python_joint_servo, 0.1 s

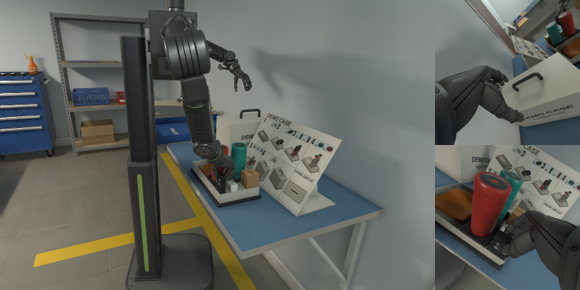R joints 45 85 -122 118 -74 -19 146, 213 -284 909, -10 26 -96, 92 40 1, 15, tips 13 23 104, 17 51 105, 4 51 106, -9 51 101, -23 47 91. L joints 61 97 -83 118 130 -36 -67, 384 326 1121, 11 -17 -98, -53 83 -20, 72, tips 13 3 104, 18 -81 105, 3 -81 105, -10 -82 102, -23 -82 89. Torso joints 919. Base. Camera 104 -1140 1357, 10 93 -36, 99 -10 3
right.servo_j([0.780, 1.476, -2.138, 2.064, -1.293, -0.340, 2.556])
right.gripper.move(0.015)
right.move_thumb(0.013, 0.023, 0.104)
right.move_index(0.017, 0.051, 0.105)
right.move_middle(0.004, 0.051, 0.106)
right.move_ring(-0.009, 0.051, 0.101)
right.move_little(-0.023, 0.047, 0.091)
left.servo_j([1.058, 1.693, -1.457, 2.054, 2.273, -0.621, -1.171])
left.gripper.move(0.072)
left.move_thumb(0.013, 0.003, 0.104)
left.move_index(0.018, -0.081, 0.105)
left.move_middle(0.003, -0.081, 0.105)
left.move_ring(-0.010, -0.082, 0.102)
left.move_little(-0.023, -0.082, 0.089)
torso.move(0.919)
base.move(0.000, 0.000, 0.000)

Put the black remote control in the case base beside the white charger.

right.servo_j([0.780, 1.475, -2.138, 2.063, -1.297, -0.340, 2.560])
right.gripper.move(0.000)
right.move_thumb(0.013, 0.041, 0.099)
right.move_index(0.017, 0.041, 0.102)
right.move_middle(0.004, 0.045, 0.104)
right.move_ring(-0.009, 0.049, 0.101)
left.move_middle(0.004, -0.082, 0.105)
